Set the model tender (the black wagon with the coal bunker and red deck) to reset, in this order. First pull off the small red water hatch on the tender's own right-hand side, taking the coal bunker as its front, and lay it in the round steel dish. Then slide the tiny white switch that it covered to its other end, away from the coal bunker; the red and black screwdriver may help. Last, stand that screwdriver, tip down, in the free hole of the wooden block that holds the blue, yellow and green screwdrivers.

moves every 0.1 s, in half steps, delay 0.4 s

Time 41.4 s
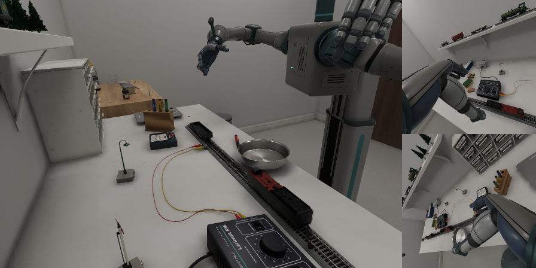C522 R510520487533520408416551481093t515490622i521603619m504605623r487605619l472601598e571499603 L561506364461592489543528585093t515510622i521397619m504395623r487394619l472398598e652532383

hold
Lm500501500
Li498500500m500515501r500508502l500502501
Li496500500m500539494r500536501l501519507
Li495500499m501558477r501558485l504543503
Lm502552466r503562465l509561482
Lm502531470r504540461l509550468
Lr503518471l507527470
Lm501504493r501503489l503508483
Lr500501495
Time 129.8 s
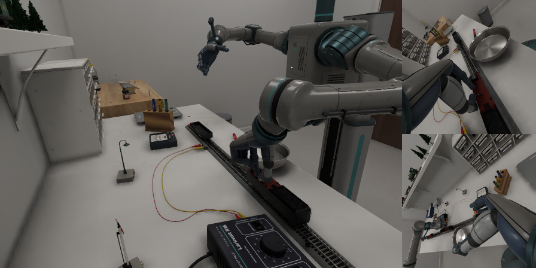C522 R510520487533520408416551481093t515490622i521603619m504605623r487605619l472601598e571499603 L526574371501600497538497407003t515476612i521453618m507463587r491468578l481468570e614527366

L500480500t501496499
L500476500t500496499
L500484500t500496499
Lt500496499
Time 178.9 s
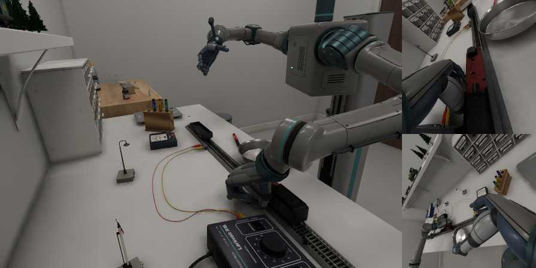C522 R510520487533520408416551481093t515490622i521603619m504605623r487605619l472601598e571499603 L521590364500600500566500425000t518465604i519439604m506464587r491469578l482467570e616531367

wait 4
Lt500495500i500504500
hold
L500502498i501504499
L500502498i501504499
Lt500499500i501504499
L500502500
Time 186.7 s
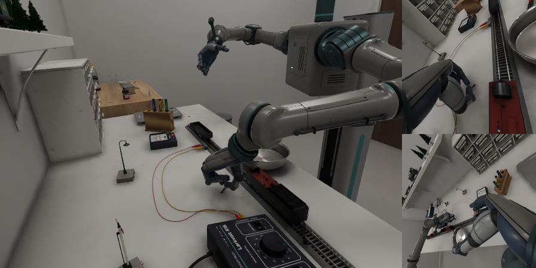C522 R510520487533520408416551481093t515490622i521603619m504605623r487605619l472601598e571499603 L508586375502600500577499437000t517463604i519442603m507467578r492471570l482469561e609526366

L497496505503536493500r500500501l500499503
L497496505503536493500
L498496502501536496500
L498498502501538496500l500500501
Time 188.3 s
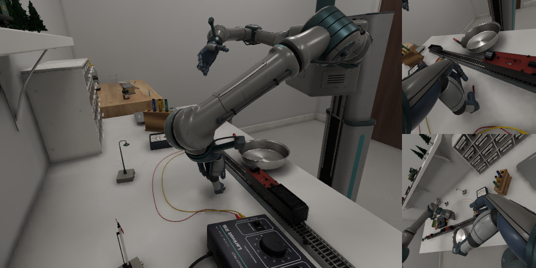C522 R510520487533520408416551482093t515490622i521603619m504605623r487605619l472601598e571499603 L507585377517598494475498403014t517475604i517429606m506464587r491469579l482468570e561503383

L500502502499516496500
L500500500500508498500
hold
hold
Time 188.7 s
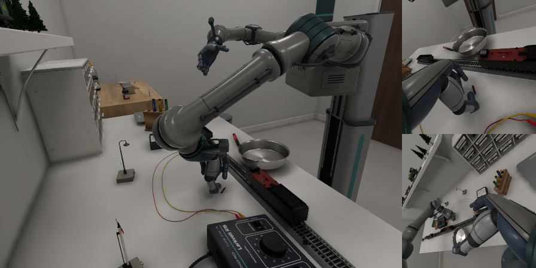C522 R510520487533520408416551482093t515490622i521603619m504605623r487605619l472601598e571499603 L507586377518598491457500410014t517475604i517429606m506464587r491469579l482468570e556504387

L503506495
L505510491500498500500
L505510491500496500500
L505508493
L504504497500498500500
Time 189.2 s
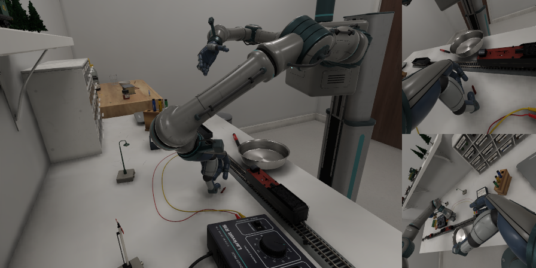C522 R510520487533520408416551481093t515490622i521603619m504605623r487605619l472601598e571499603 L507586377519598490452500412014t517475604i517429606m506464587r491469579l482468570e554505389

hold
hold
hold
L500502500
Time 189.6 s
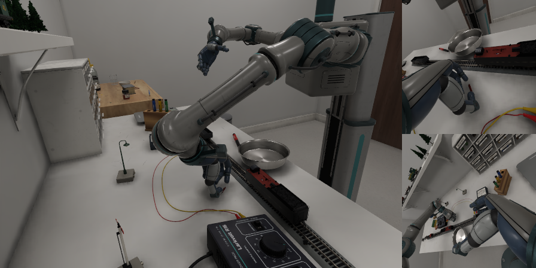C522 R510520487533520408416551481093t515490622i521603619m504605623r487605619l472601598e571499603 L509588375519598490454500411014t517475604i517429606m506464587r491469579l482468570e555507388

L500504500
L500506500
L500508500
L500506500
L500506500
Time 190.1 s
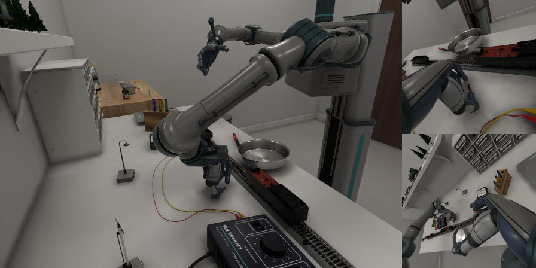C522 R510520487533520408416551481093t515490622i521603619m504605623r487605619l472601598e571499603 L509588375519598491454500411014t517475604i517429606m506464587r491469579l482468570e555507388

hold
L500504500
L500504500
L500500500
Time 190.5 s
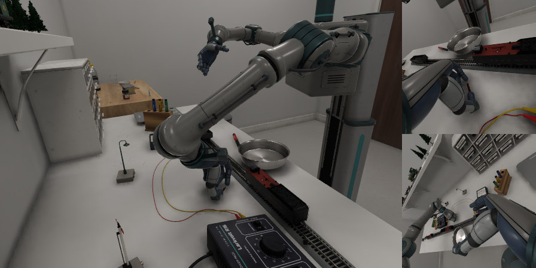C522 R510520487533520408416551481093t515490622i521603619m504605623r487605619l472601598e571499603 L509590375519598491454500411014t517475604i517429606m506464587r491469579l482468570e554508388

hold
Li499500500
hold
hold
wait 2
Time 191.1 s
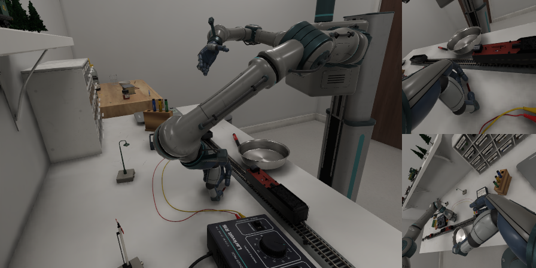C522 R510520487533520408416551481093t515490622i521603619m504605623r487605619l472601598e571499603 L509590375519598491454500411014t517475604i517429605m506464587r491469579l482468570e554508388

L500502498502500500500
hold
L500504500504500497500
L500504500504500497500
L500504500
L500504500502500500500t500500501
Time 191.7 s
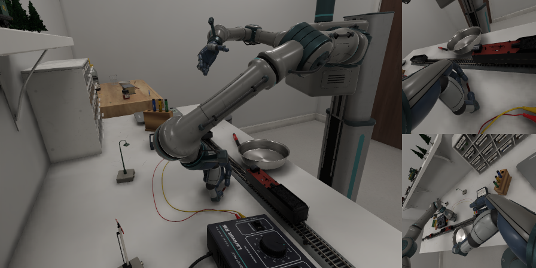C522 R510520487533520408416551481093t515490622i521603619m504605623r487605619l472601598e571499603 L509590375519598492454501411014t517475604i517429605m506464587r491469579l482468570e554509388

hold
Lt501501501
hold
L500502500
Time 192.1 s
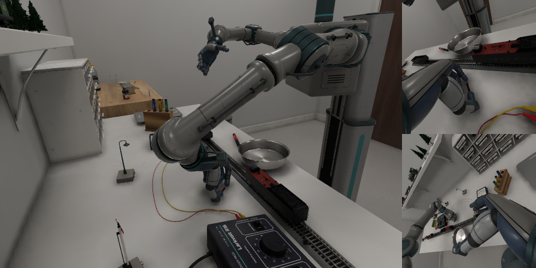C522 R510520487533520408416551481093t515490622i521603619m504605623r487605619l472601598e571499603 L509590375520598493454503411014t517475603i517429605m506464587r491469579l482468570e553510389

Lt500501501
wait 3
L502504500498500500500
hold
L502502500
L500502500t500501501
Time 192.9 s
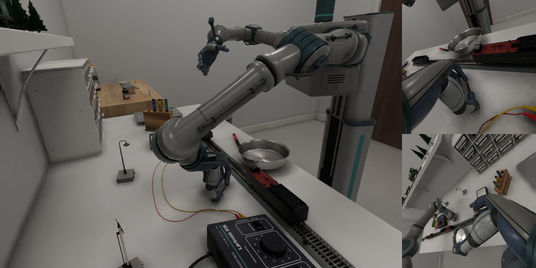C522 R510520487533520408416551481093t515490622i521603619m504605623r487605619l472601598e571499603 L508590375520598494454504411014t517475604i517429605m506464587r491469579l482468570e553510389

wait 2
Lt500496501i500505500
Lt500495500
hold
Li501505499
Lt500498500i501505499
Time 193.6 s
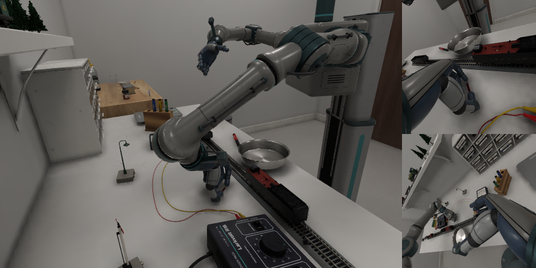C522 R510520487533520408416551481093t515490622i521603619m504605623r487605619l472601598e571499603 L509590375520598493455503411014t517476604i517429605m506464587r491469579l482468570e554510389

Li501505499
L500502500t500501500i500501500
Lt500499499i500502499m500501497r500501496l501501498
Lm500502496l501501496
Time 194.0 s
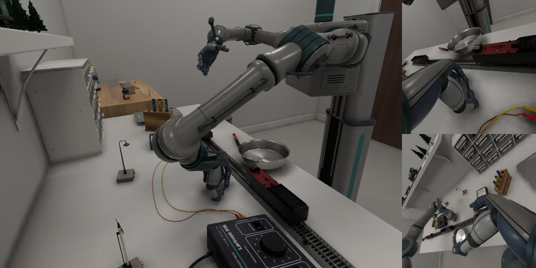C522 R510520487533520408416551481093t515490622i521603619m504605623r487605619l472601598e571499603 L509590375520598493455503411006t517471604i518435605m506464587r491469579l482468570e554510389

Lt500497499i500504498m500502496r500501496
L500502500m500502496r500501496l501501496
Lm500502496r500501496l501501496
Lt500498500i500503499m500501496r500501496
Lt500498500i500502500m500501497r500501496l501500498
Lt500498501i500502500m500500497r500500496
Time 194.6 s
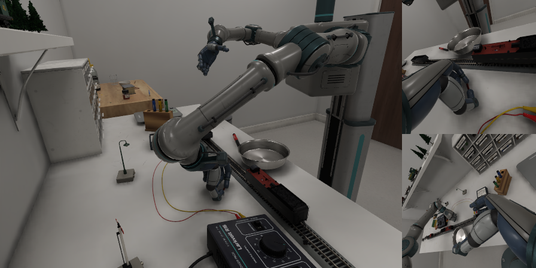C522 R510520487533520408416551481093t515490622i521603619m504605623r487605619l472601598e571499603 L509590375520598493454503411003t518470603i518438604m506466583r491470575l482469566e554510389

Lt500498500i500502500
Lt500498500i500502499m500500498r500500497
Lt500497500i500503499r500500497
Lm500500499
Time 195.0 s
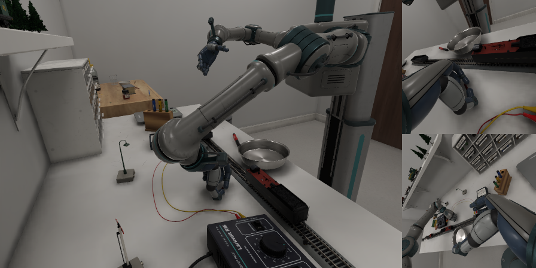C522 R510520487533520408416551481093t515490622i521603619m504605623r487605619l472601598e571499603 L509590375520598493454503411000t518467602i519441603m506467578r491471571l483469562e554510389

Lt500498500
Lt500498500i500502500
Lt500498500i500502500l501500500
Lt500498500
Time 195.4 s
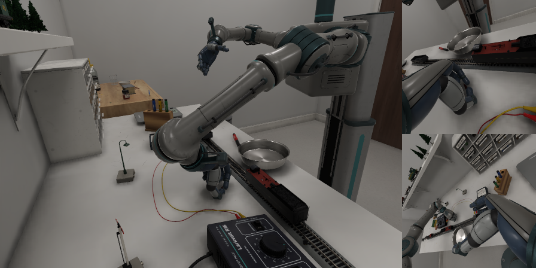C522 R510520487533520408416551481093t515490622i521603619m504605623r487605619l472601598e571499603 L509590375520598493454503411000t518464603i519444602m507467576r492471570l483469561e554510389

Lt500497500i500502499
Li500502499
Li500502499r500500498
Lt500498499i500502499
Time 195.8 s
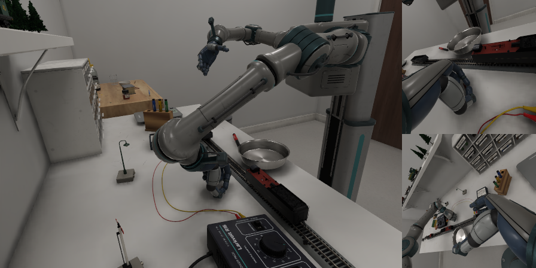C522 R510520487533520408416551481093t515490622i521603619m504605623r487605619l472601598e571499603 L509590375520598493454503411000t518462603i520446602m507467576r492471569l483469561e554510389

L500496500500500502500t500501500i500499500m500499501r500500499l500500502
L500488500501500504500t500506502i499492502m500499503r500499503l500499504
L498482500504502510500t499511500i498484503m500500507l500499505
L494482499507502519500t499514501i498484503m500497509r500499503l499498509
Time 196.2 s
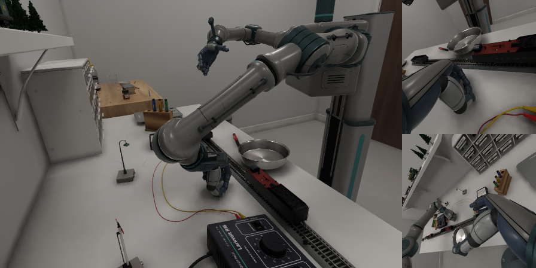C522 R510520487533520408416551481093t515490622i521603619m504605623r487605619l472601598e571499603 L509590375520598493454503411000t518460603i520447602m507467576r492471569l483469560e554510389

L490484502508502525500t499509500r499499503
L492486501508502523500t500506501m500497505r499499503
L494490503507502515500r499499503
Lr500500502
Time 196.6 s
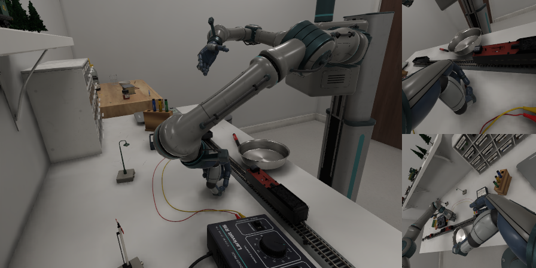C522 R510520487533520408416551481093t515490622i521603619m504605623r487605619l472601598e571499603 L508588375516598494454502411000t517465604i519440604m507467579r492470572l483469563e556507387

L500500500500500502500t500501500
Lr500500501
hold
hold
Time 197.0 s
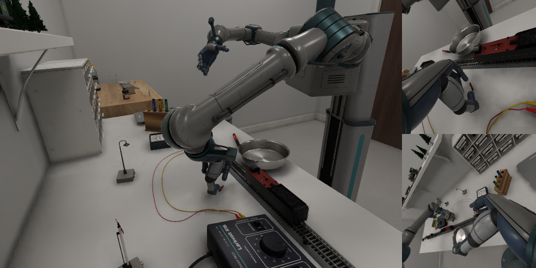C522 R510520487533520408416551481093t515490622i521603619m504605623r487605619l472601598e571499603 L506585376500600499452499412013t517475604i518430605m507464586r491469576l481468570e562503382

hold
L500500500502492500500t500495500i500505500
L500500500502482498500
L500500500500474498500i500505500
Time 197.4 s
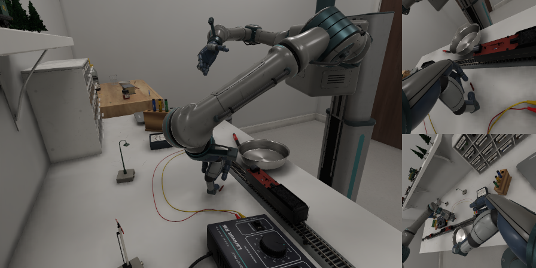C522 R510520487533520408416551481093t515490622i521603619m504605623r487605619l472601598e571499603 L506585376500600499452499412014t517475604i518429605m507464587r491468578l481468570e563502381

L500498500500468498500i500503500
L502498500502464498500t500498500
L502498500502464500500
L500498502502464500500t501500499i501503499
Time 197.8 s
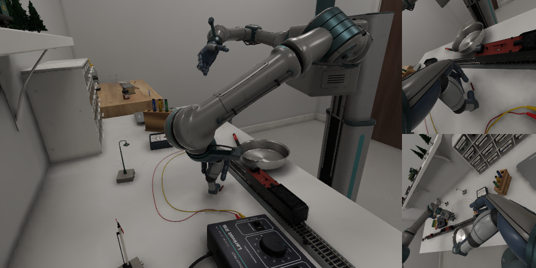C522 R510520487533520408416551481093t515490622i521603619m504605623r487605619l472601598e571499603 L506585376501600500463500407007t517471604i518434605m507464587r491468578l481468570e565503380

L500498502502464498500t501497498i501506497m500501497r500501497l501501498
L500498500502464498500t500500499i500502499m499500500r500501500l501500500
L502500500500464498500t500499500i500498500l501500501
L502500500500464498500r500500501
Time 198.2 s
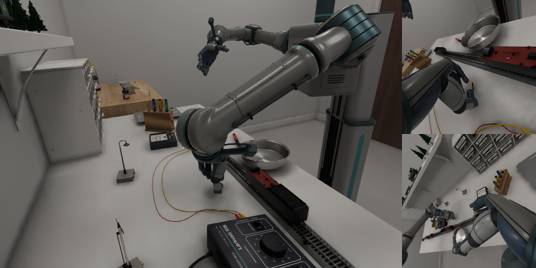C522 R510520487533520408416551481093t515490622i521603619m504605623r487605619l472601598e571499603 L506585376502600501490501401005t517469604i518436605m507464587r491468578l481468570e571502375

L502500500502464500500t500500501m500500501
L502500500502464500500
L502500500500464498500
L502502500500464498500
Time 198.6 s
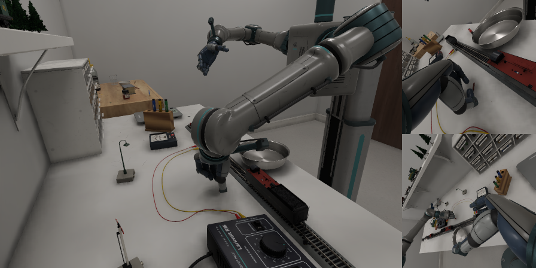C522 R510520487533520408416551481093t515490622i521603619m504605623r487605619l472601598e571499603 L506585376504600502517501401003t518468603i519437604m506464587r491469578l482468570e579503371

L502504500502464498500
L502502500502464498500
L502502502502464498500
L502504502502462498500
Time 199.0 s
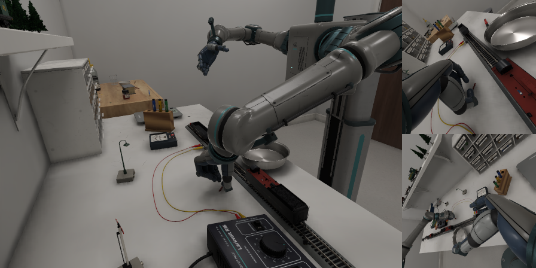C522 R510520487533520408416551481093t515490622i521603619m504605623r487605619l472601598e571499603 L507585377504600503543501410003t518468604i519436604m506464587r491469578l482468570e588505368

L502504500500462498500
L500504502500466498500
L500504502502466500500e541560501
L500502500502470500500
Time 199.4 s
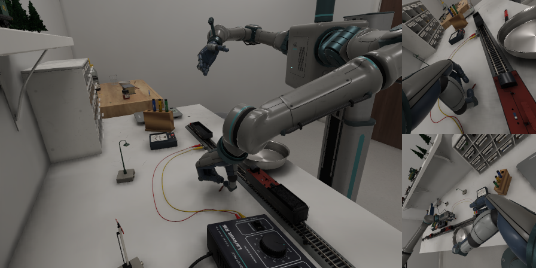C522 R510520487533520408416551481093t515490622i521603619m504605623r487605619l472601598e571499603 L507586377505600506567501426003t518468604i519436604m506464587r491469578l482468570e598511365

L502502500500474498500
L502502500500478498500
L500502500500484500500
L500500500500492500500
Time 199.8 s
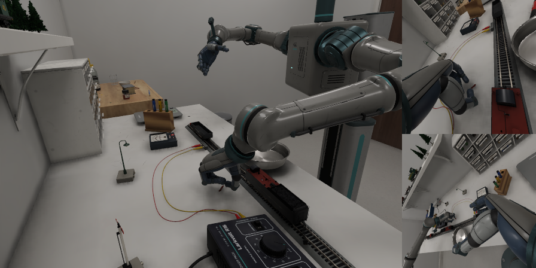C522 R510520487533520408416551481093t515490622i521603619m504605623r487605619l472601598e571499603 L507586377504600508583501444003t518468604i519436604m506464587r491469578l482468570e607522365

L500500500
hold
L500500500500500500500
hold
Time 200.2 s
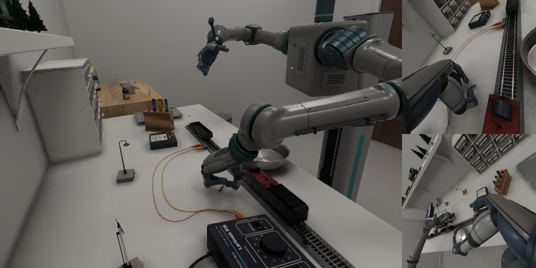C522 R510520487533520408416551481093t515490622i521603619m504605623r487605619l472601598e571499603 L507586377504600508589500455003t518468604i519436604m506464587r491469578l482468570e610525366

hold
L497508505
L493516507
L491514506
L492510503
L494506501
L494502501
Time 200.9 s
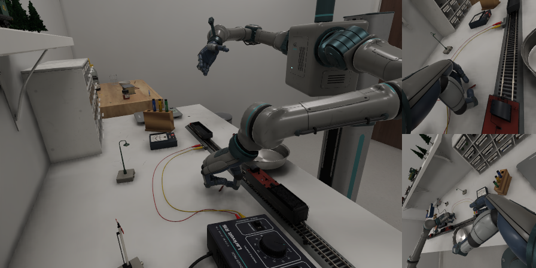C522 R510520487533520408416551481093t515490622i521603619m504605623r487605619l472601598e571499603 L507587378504600508589500455003t518468604i519436604m506464587r491469578l482468570e610525366

L494500503
L492498503
L494498503
L494498503
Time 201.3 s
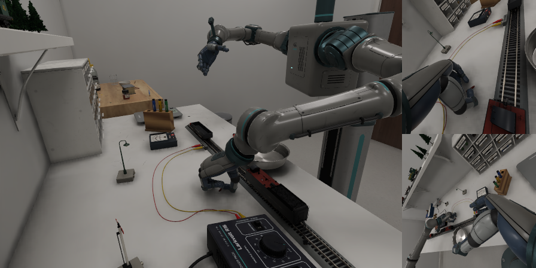C522 R510520487533520408416551481093t515490622i521603619m504605623r487605619l472601598e571499603 L505590378504600508589500455003t518468604i519436604m506464587r491469578l482468570e607522365

L494498503
L494498503
L492498503
L492498503
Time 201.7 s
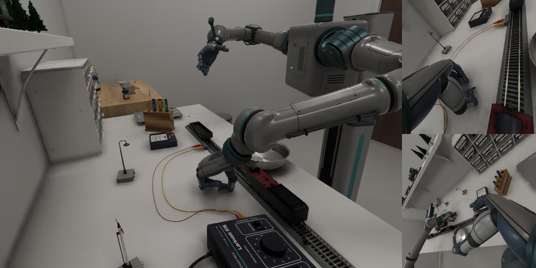C522 R510520487533520408416551481093t515490622i521603619m504605623r487605619l472601598e571499603 L504589379504600508589500455003t518468604i519436604m506464587r491469578l482468570e605520365

L494500503
L494500503
hold
hold
